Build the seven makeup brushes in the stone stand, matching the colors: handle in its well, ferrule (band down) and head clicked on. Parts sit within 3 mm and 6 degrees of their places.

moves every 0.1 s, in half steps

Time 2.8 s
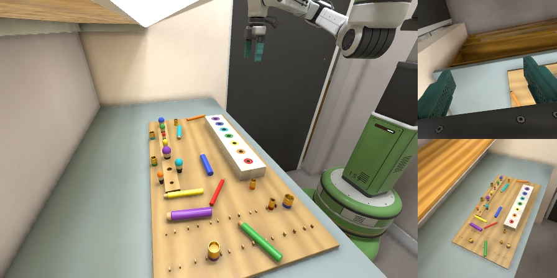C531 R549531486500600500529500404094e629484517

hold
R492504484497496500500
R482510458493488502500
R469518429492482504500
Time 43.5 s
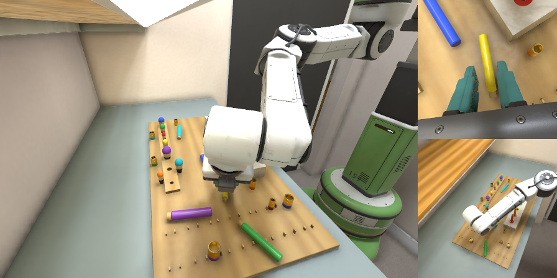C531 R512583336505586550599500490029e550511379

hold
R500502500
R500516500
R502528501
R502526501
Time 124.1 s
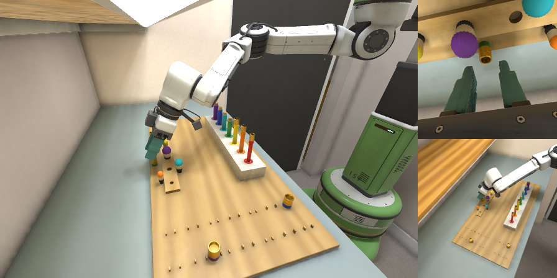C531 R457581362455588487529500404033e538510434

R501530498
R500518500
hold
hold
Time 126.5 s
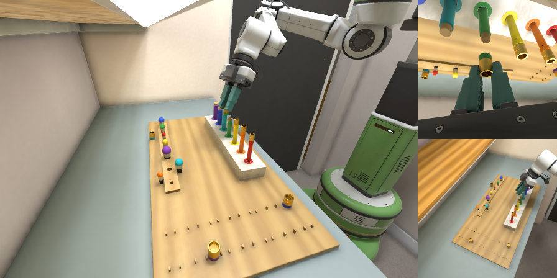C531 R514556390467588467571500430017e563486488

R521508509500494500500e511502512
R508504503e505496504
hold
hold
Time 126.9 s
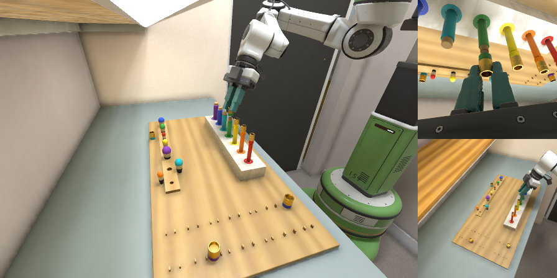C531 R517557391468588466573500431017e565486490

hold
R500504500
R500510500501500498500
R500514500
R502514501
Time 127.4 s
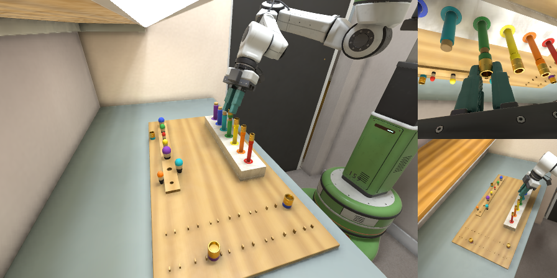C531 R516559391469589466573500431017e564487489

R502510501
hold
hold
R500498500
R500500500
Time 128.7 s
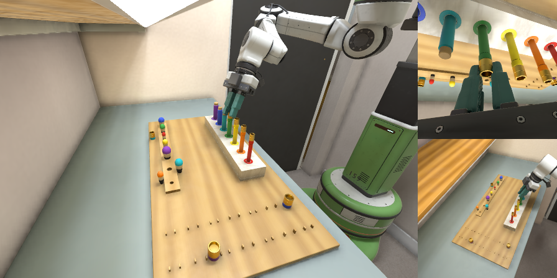C531 R516561391468588466573500432017e564491490

R500502500
R502486501
R500484500
hold
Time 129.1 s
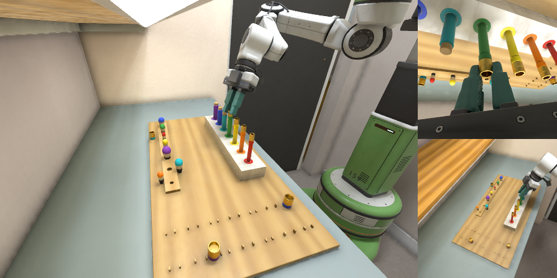C531 R517559391468589466573500431017e564489490

hold
hold
R502508501e498498496
R502516501500500500510
R500512500
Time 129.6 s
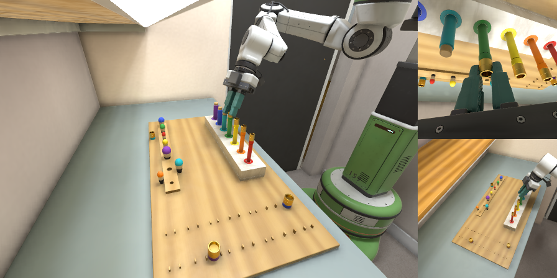C531 R516561391468589466573500431017e564489490

hold
hold
hold
hold
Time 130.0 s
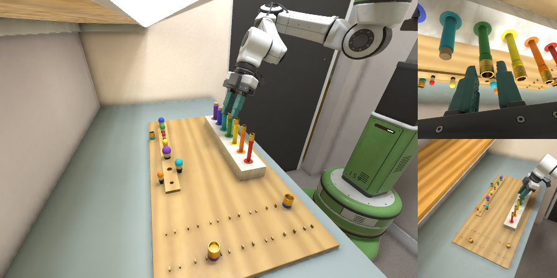C531 R516562391468589466573500431027e564490490

hold
hold
R481486492500504500500
R456476485500506500500
R426482474500508500500
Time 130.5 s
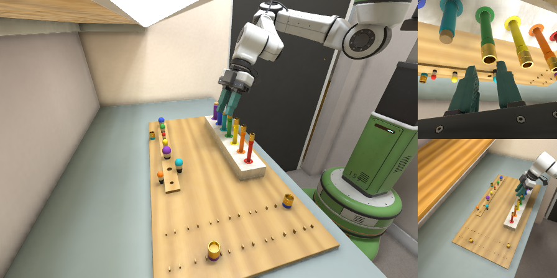C531 R512559390468589467571500430027e562488487

R404494472500510500508e455502444
R392506475500510500500e453508440
R392514485500510500500e458516444
R393522499500510500500e466524455
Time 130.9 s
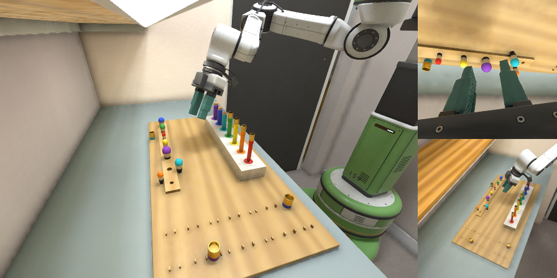C531 R488561384466589469566499425035e553490476

R392528514500512503500e470530458
R394532528500512503500
R399536537500512500500
R403538545500510500500
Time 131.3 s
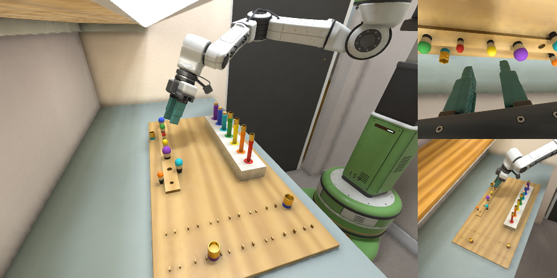C531 R466567390464589472559499419035e547497468

R407542549500510503500e481536467
R417544546500510503500
R429542541500510503500
R448540530
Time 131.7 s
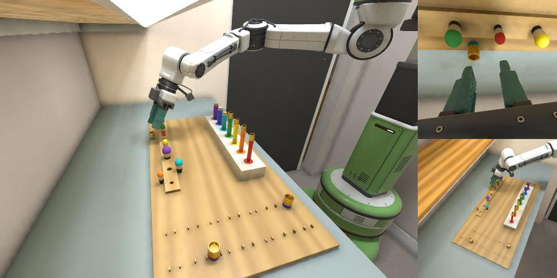C531 R449576399461589475554500416035e544505460

R467534522500504500500
R486520512500504500500
hold
hold
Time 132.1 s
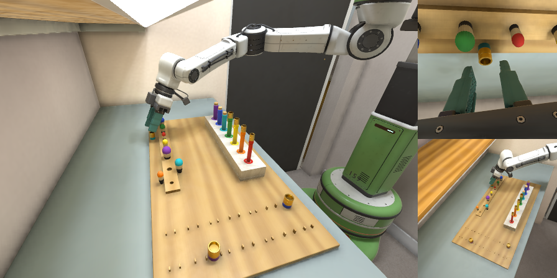C531 R447580401460588475552500415035e543510458

hold
R499514502
R499528502
R500534500
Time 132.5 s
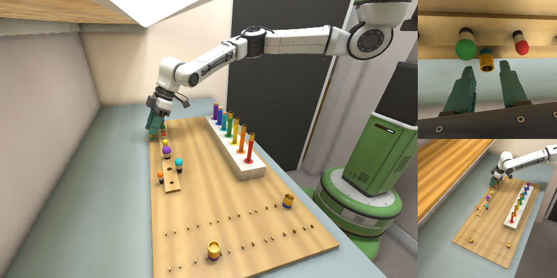C531 R446584401460589475552500415035e542512457

R500528500500500500465
R502520501
R502510501
R500502500
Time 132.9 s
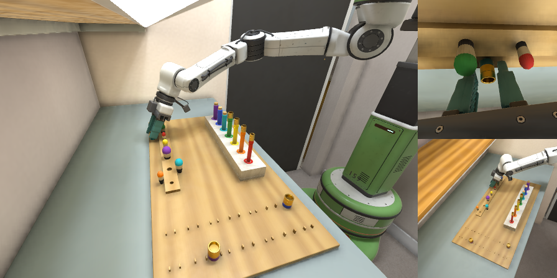C531 R446587401460589475552500415025e542515456

hold
R500500500
hold
hold
R506474502500496500500e503474510
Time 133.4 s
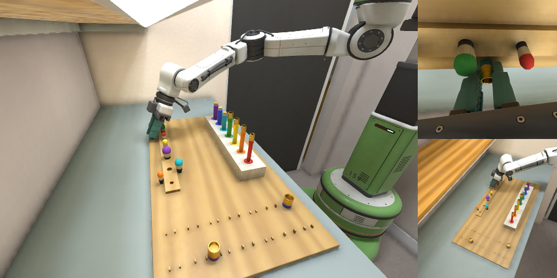C531 R446587401461589475552500415018e542515456

R515446507500492500500
R534420512502486501500
R556420514501482498500
R577428515501480498500e535442571
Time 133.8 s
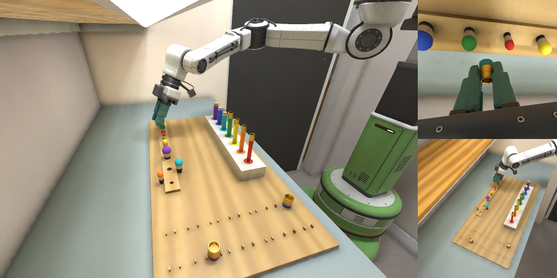C531 R453574403462589473560501420018e546505466

R593444515500480497500e546448577
R605458512500480497500e548458574
R610466506501478498500e550464568
R611470502501478498500e549466560
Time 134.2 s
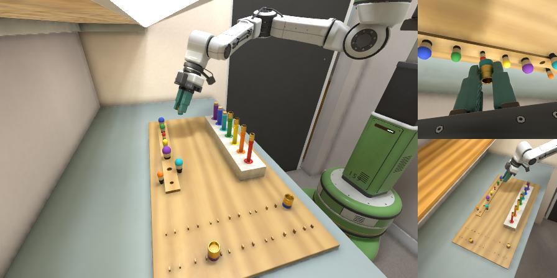C531 R477563406468589468572501431018e556495481

R612476497500478497500e550472555
R612480494498476499500e550474550
R611482492498476499500e548476543
R605484494498478499500e546482539
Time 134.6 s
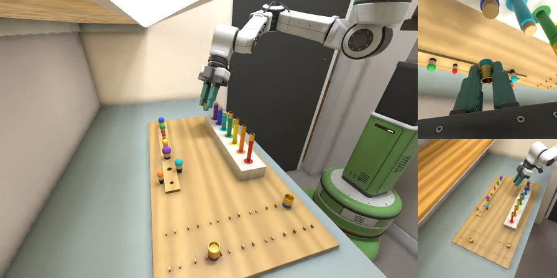C531 R500559405474589463582500443018e566489492

R593488492498480499500e541488535
R573496495498484499500e530494524
R552504496498488499500
R527504498
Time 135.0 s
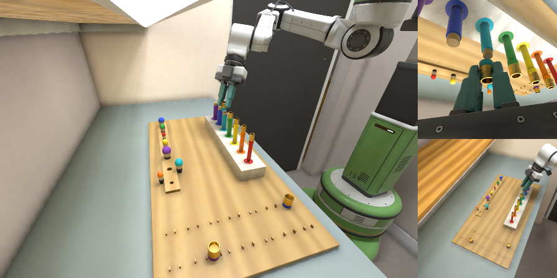C531 R513558404478589460587500451018e573488497

R508500499
R501500498500498500500
hold
hold
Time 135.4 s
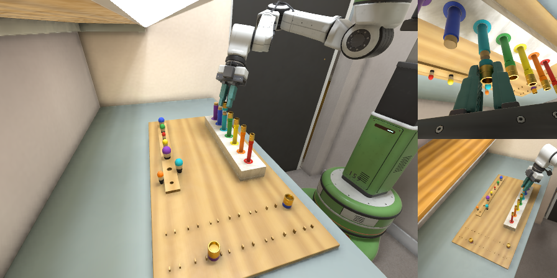C531 R514559404479589459588500453018e573488498

R499504502
R499510502
R500514500
R500514500
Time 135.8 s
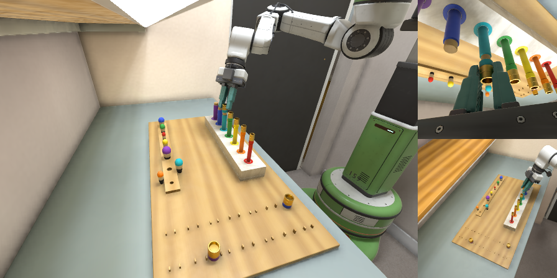C531 R514561404479589459588499453018e573489498

R500508500
hold
hold
R502508501
R502516501
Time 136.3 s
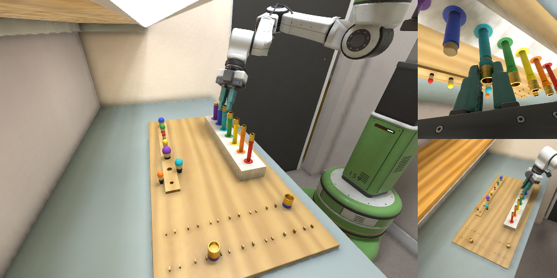C531 R514562404479589459588500453018e573491498

R500518500
R500518500
R500520500
hold
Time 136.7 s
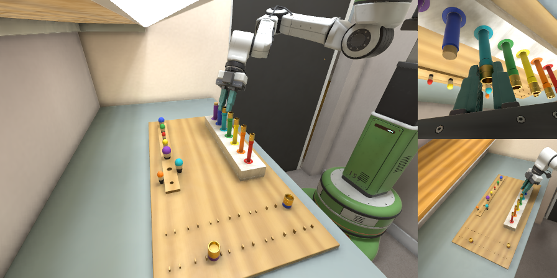C531 R514563404478588458588500453018e573492498

hold
R502502501e498490496
R502486501
R500484500
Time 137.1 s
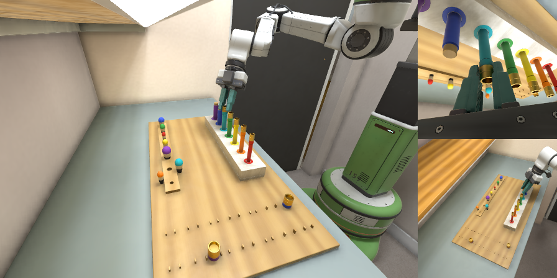C531 R514562404478589459588500453018e573490498

R500488500
hold
hold
R500508500
R500516500500500500510
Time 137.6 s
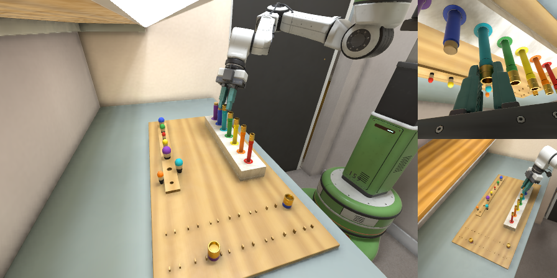C531 R514561404479589459588500453018e573490498

hold
R502504501
hold
hold
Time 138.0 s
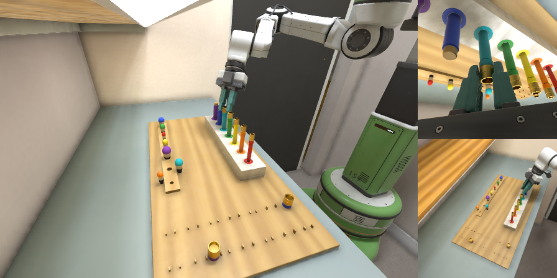C531 R514563404479589459588500453024e573491498

hold
hold
hold
R501472498504502498500
R502446494507506495500
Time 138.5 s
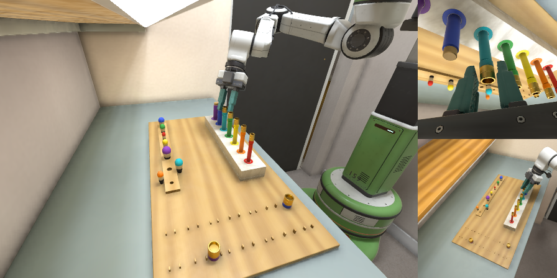C531 R514561404479589460588499452028e573489498

R512430472511508493500e483430463
R522430446513508490508e469438449
R533440424513508490500e452470441
R537458415512508492500e441496435
